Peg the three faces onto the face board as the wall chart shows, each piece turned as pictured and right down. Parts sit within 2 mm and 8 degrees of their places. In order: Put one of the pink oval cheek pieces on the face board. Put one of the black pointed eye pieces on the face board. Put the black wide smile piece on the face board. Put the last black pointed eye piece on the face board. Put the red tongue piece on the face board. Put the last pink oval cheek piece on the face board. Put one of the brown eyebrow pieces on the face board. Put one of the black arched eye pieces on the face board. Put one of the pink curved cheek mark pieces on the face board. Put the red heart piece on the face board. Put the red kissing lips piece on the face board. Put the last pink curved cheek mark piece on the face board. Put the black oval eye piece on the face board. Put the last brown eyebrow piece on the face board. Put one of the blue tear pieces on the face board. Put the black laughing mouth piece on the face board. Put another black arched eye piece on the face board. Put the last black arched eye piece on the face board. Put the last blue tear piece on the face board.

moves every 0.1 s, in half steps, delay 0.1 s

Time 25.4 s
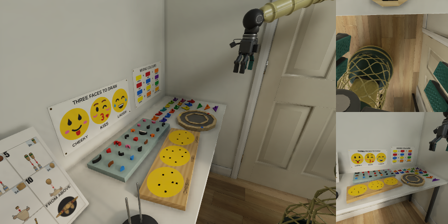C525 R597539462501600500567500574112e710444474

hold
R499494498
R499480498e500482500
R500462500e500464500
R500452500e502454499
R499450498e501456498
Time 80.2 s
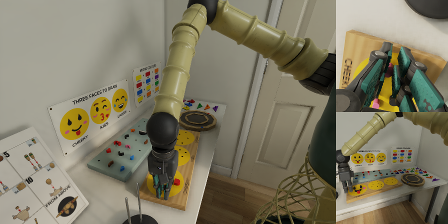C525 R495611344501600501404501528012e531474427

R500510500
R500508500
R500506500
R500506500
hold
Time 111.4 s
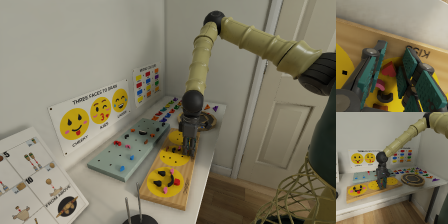C525 R523613397500600500470500404027e560483487

R494470500500506500500
R478472503500520500500
R454478506500536500521e501494498
R428482510500548500500e493496490
R406486514500554500500e481500479
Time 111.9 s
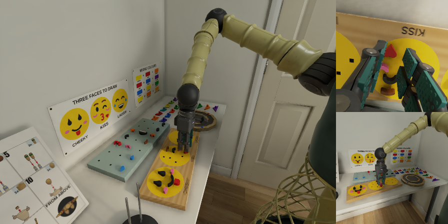C525 R514606398500600500448500414041e561481486

R394492516502554499500e473500473
R390496517502554499500e467502466
R388498517501556502500e466504464
R388498517501556502500e466504462
R388498516501554502500e462510459
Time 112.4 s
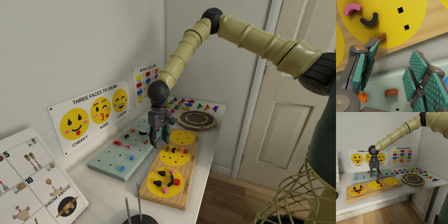C525 R487605403501600500415501447048e555481479

R388498516501554502500e459514456
R388502516501556502500e458514452
R386502518501556502500e457518448
R388502516501554502500e456524446
R396504515501554502500e458526446
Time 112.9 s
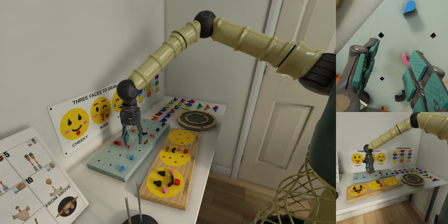C525 R457605408501600500400501496048e543486467

R408510513502556501500e461528447
R430514511502550501500
R454518506501538504500
R476514503501522504500
R492506500501510502500
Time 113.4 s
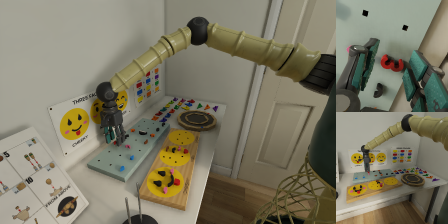C525 R437609411501600501408501540048e533493454

hold
hold
hold
hold
R501512502
R501524502
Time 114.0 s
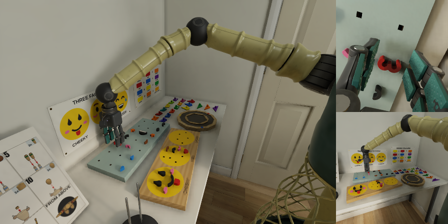C525 R437609411501600501409500541048e533494453

R502522499
R500508500500500500482
R502500499
hold
hold
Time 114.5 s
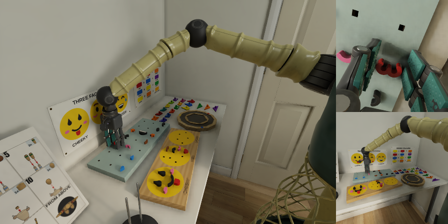C525 R437613411501600501409500541038e532495453

R500498500
R500488500
R501474498
R511466495500498500500
R525464492500498500490
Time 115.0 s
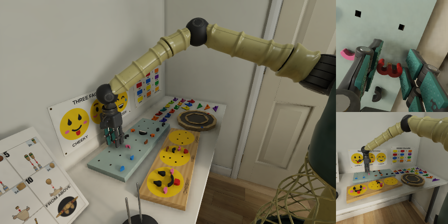C525 R437610411501600501409500541038e533494453

R554470486500496500500e527462527
R580474475500496500500e535454533
R601484469500496500500e537450533
R615490465499496498500e538450530
R620498463499496498500e537454524
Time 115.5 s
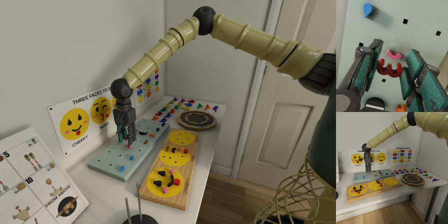C525 R459603404499600501407499537038e543480462

R622500463501494498500e535456519
R622500463501494498500e532460515
R620498463499496498500e528462510
R620500463499496498500e526464504
R619502464499496498500e523466499
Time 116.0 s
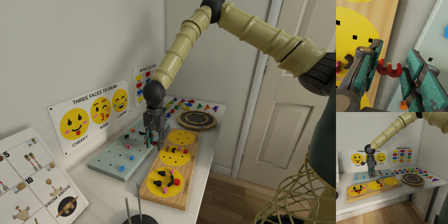C525 R492603394499600501406499533038e551468465

R607504467499496498500e515472495
R590506473501496496500e508478491
R563514481501496498500e498490488
R540520486499496498500e495500489
R520522492e491506490
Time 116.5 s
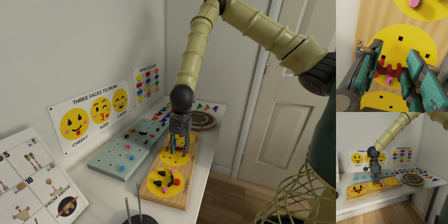C525 R513606388500600501404500529038e553463462

R510524497e488512493
hold
R500504500
hold
hold
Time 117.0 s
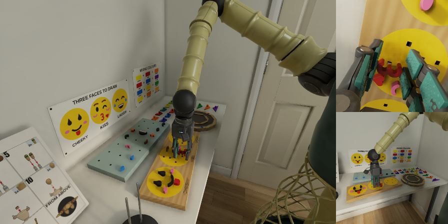C525 R514609388501600501404501529038e551464461

hold
R500502500501500502500
R500504500
R502506499502500501500
R500506500
R499508498
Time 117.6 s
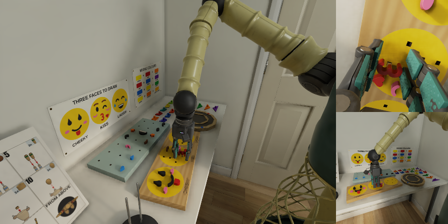C525 R514610388500600502404499529038e551464460

R499508498
R500510500
R502508499
R502506499
R500504500
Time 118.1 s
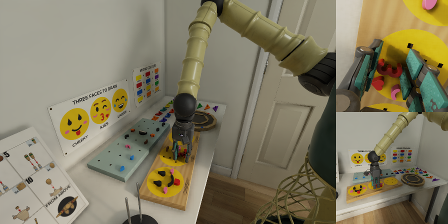C525 R514612388500600502404499529038e549465459

hold
hold
R500502500500500500510
R500502500500500500506
hold
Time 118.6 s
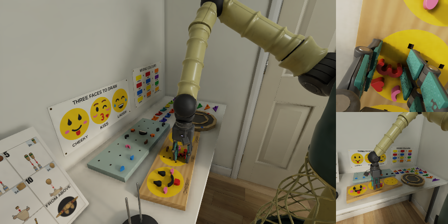C525 R514613388500600502404499529046e549465459

R499498498
R501490498
R502476499
R492472502500492500500
R479476506500476500500e512506526
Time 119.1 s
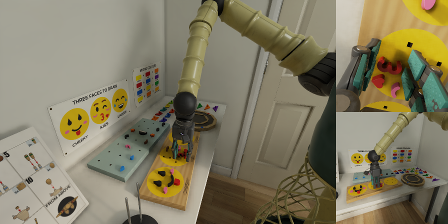C525 R513609388500600502404499527044e551463460

R454482514500460500476e506522534
R427486522500446500500e500534535
R406490529500440500500e495542531
R395496532500438500500e487550527
R389498534500436500500e482552518
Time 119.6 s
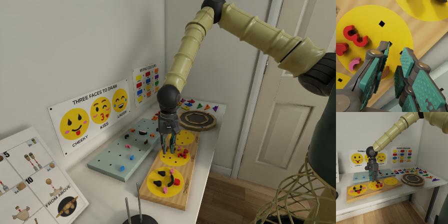C525 R496606393500600501401500485020e551470467

R387500534500436500500e478552511
R389500534501436502500e476552503
R389500534501438502500e474550497
R395502532501436502500
R408508528501436502500
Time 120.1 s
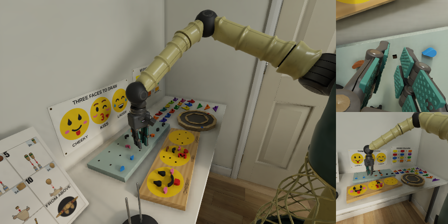C525 R466606403501600500427501432020e545485470

R431512521501444502500
R454514514501456502500
R475512506501472502500
R490506501501488502500
R499500498
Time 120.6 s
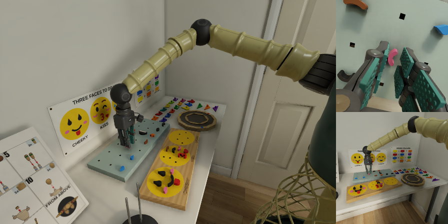C525 R452610408501600501460501408020e540494466

hold
hold
hold
R499512498
R500522500e496516501
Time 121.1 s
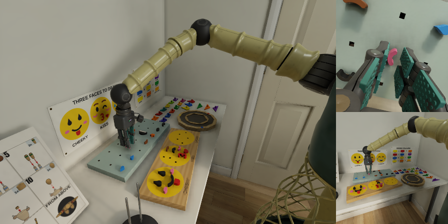C525 R452610407500600501460501409020e540494466

R500520500
R500510500500500500480
R501502498
hold
hold
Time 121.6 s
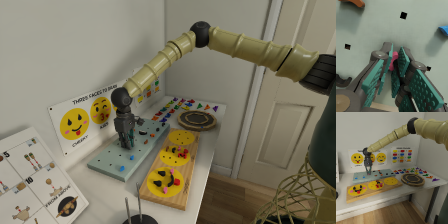C525 R452613407500600501460501409011e539496466

R500498500
R502486499
R502474499500502500500
R509466495500512500500
R522466489500524500500
R545470478500542500500
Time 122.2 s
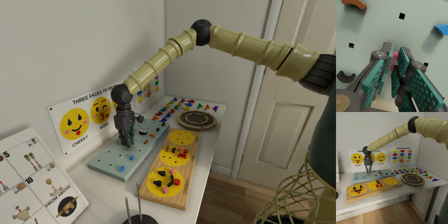C525 R453608407500600500454500411011e541492467

R568476469500556500500e521458508
R586484461499564498500e523456508
R598494458499566498500e521452500
R601500454499564498500e519450492
R602500452499564498500e516450485
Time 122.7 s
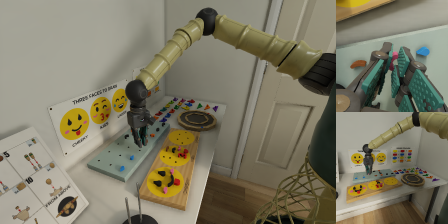C525 R474604398499600500415499448011e547479468

R604500451499566498500e514450479
R601500454499566498500e512448471
R590502460499566498500e506452465
R575506466501562498500e503458461
R553512475501552498500e498472465
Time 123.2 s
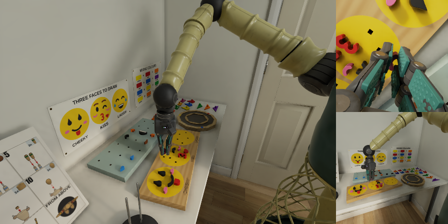C525 R500604386499600501400499506011e550465459

R533518486499538498500
R517522493499520498500
R508522498
R501514498
R501504498
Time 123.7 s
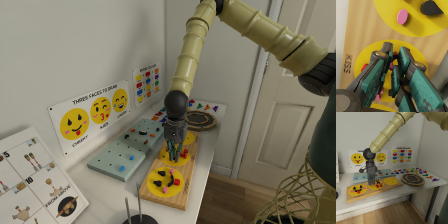C525 R506609383501600501404500529011e548464455

hold
hold
hold
R500502500
R502504499499500502500
R502506499
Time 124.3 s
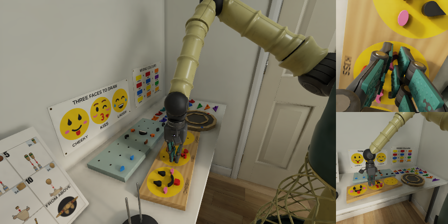C525 R507610383501600501404500529011e547464454

R499506498
R499508498
R500510500
R500500500
hold
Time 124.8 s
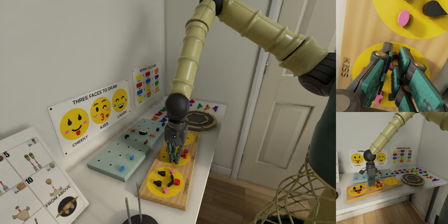C525 R507611383499600501404499529011e547464453

hold
hold
hold
hold
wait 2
R499502498
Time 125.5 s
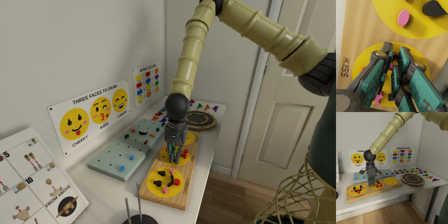C525 R507611383500600501404499529011e547464454

R499506498
R501508498
R501508498
hold
R500506500
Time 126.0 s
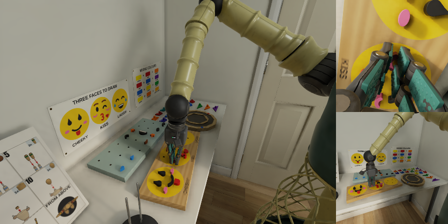C525 R507612383499600501404499529011e546465453

R500508500
hold
hold
hold
hold
R501500498500500500510
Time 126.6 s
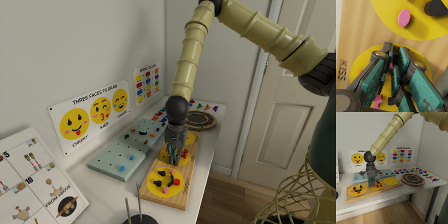C525 R506613383499600500404499529011e546465453

R501500498500500500506
hold
R500500500
R500492500
R500478500
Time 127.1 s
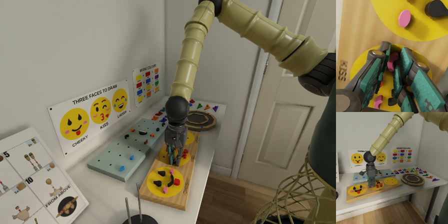C525 R507613383500600500404499529017e546465452

R498470507500502500500
R493472519
R484478543500504500508e524504545
R473484569499504498500e530512564
R465490590499504498500e534516571
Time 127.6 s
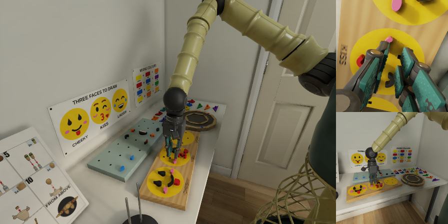C525 R504607389500600500405500531024e550463458

R461494600500506500500e536520571
R461498604502506501500e538524568
R459500605502506501500e536526562
R459500607502506499500e532526557
R459500605e531526553
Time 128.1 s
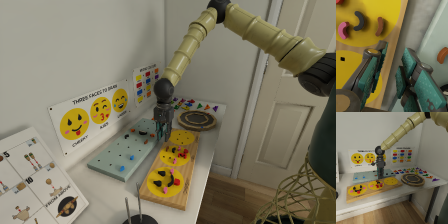C525 R493606420500600500407500536025e562471481

R461502598502504501500e526526544
R467506585502506501500
R474510565
R482514543500504500500
R490514522
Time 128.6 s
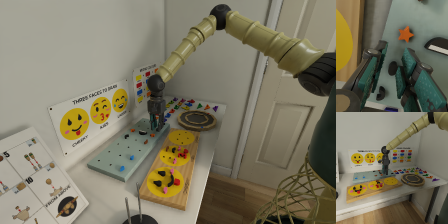C525 R485608441501600500408501540025e567477489

R496506507
R500500500
hold
hold
R499512498
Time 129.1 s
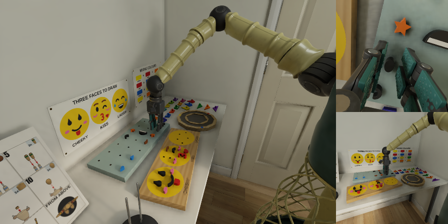C525 R484609442500600500409500540025e567478490

R499522498
R500520500502502501500
R500508500502502501484
R501502498500500500500
hold
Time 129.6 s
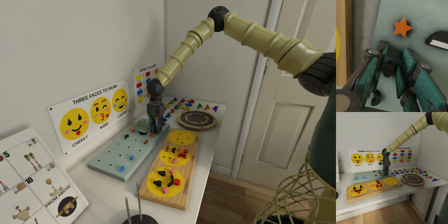C525 R484613442500600501409500541017e565478488

hold
R502498499
R502488499e509500508
R501474498500502500500e513494509
R503466489500512500500e510482499
R507466475500528500500e504472486
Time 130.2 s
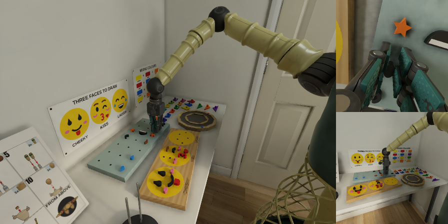C525 R484609442500600501409500542015e567477489

R515470445500550500500e490456461
R521476418500568500500e477444438
R527486398501576498500e464438417
R531494384499578498500e457440400
R534500379500580500500e457442388
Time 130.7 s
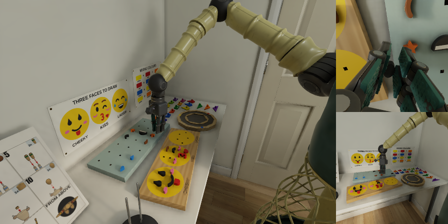C525 R489604422500600501445499584015e559462470

R535500381500580500500
R530502393498578501500
R523504411498576501500
R519512438498562499500e479478417
R511518461498544499500e481494445
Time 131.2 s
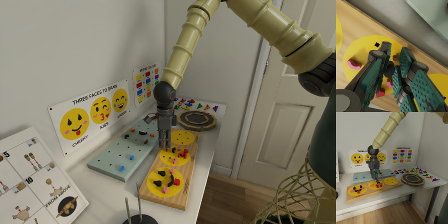C525 R496604396500600502509498600015e552451443

R504522480498524501500e484504467
R501522491500508500500
hold
R500504500
hold
